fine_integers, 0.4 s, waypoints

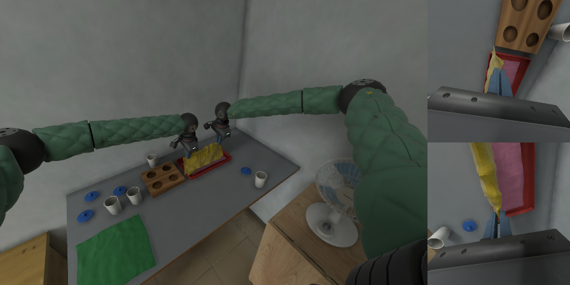R 860 -365 183, 17 4 -99, 96 23 17, 7. L 812 -173 182, 17 4 -99, 96 22 17, 2. Base. Camera 149 -40 744, 75 -31 -58, -38 -92 0
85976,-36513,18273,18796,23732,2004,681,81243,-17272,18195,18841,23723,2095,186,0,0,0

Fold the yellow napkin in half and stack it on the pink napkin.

93293,-37619,17309,18406,23268,2887,487,88612,-18450,17315,18454,23242,2973,294,24,4,0
